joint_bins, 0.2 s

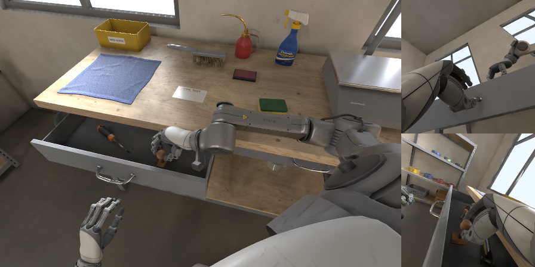R joints 20 57 -37 122 -146 34 -141, 519 -126 113, 27 38 -88, 82 40 42, 23, tips 15 30 134, 25 70 136, 6 68 135, -11 64 131. L joints 11 40 -61 86 -140 -60 -172, 445 61 53, 62 -77 -14, -24 -2 -97, 32, tips 15 -26 134, 25 -75 135, 6 -75 135, -11 -75 131. Torso joints 720. Camera 121 -40 668, 56 -33 -76, -51 -86 0

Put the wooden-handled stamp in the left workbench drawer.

127 128 127 127 127 127 128 20 128 128 128 128 128 128 128 128 128 128 128 128 128 128 128 128 128 128 128 80 128 128 128 128 128 128 128 128 128 128 128 128 128
